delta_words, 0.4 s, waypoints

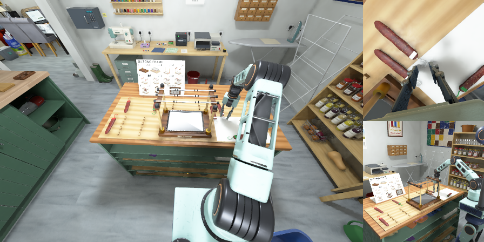R 324 666 617, 0 100 -1, 88 0 -48, 36. Base. Camera 718, 0 76 65, 100 0 0

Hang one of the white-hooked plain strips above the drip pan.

R right 2 down 18 tipaway 0 B500500500
